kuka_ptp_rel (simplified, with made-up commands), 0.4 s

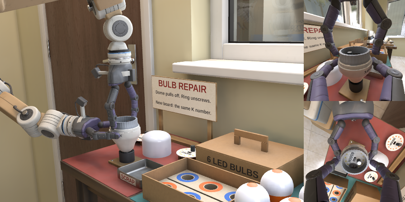R joints 107 6 -113 78 -73 18 135, 439 -130 124, 0 -2 -100, 89 46 -1, 80, tips 0 -49 146, 0 48 147. L joints 37 10 -85 76 21 4 130, 438 -125 93, 53 -85 0, -85 -53 0, 76, tips 0 48 146, 0 -44 146. Torso joints 478. Base. Camera -3 -913 361, 55 81 -21, 82 -57 -4

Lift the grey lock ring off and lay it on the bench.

R: PTP_REL {A1 0.91, A2 -0.07, A3 -1.48, A4 0.92, A5 1.65, A6 0.72, A7 -1.76}
R: GRIP(51.1)
R: SET_thumb({thumb_x 0.0, thumb_y 8.0, thumb_z 0.0})
R: SET_index({index_x 0.0, index_y -11.5, index_z -0.4})
L: GRIP(61.1)
